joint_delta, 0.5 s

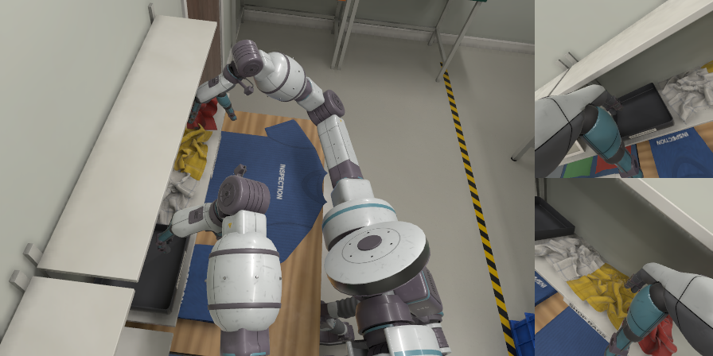R joints 45 91 35 105 92 -97 16, 550 -583 1209, 0 0 -100, 100 0 0, 119, tips 21 -14 152, 30 130 154, 6 130 155. L joints 159 21 -75 104 90 -104 83, 597 -87 1280, 0 0 -100, -100 0 0, 119, tips 21 14 152, 30 -130 154, 6 -130 154. Torso joints 291. Base. Camera 523 379 2194, -11 -58 -81, -99 10 7

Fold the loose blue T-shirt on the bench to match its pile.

R501498501500499498499500 L501499500500500500501500 B463462512
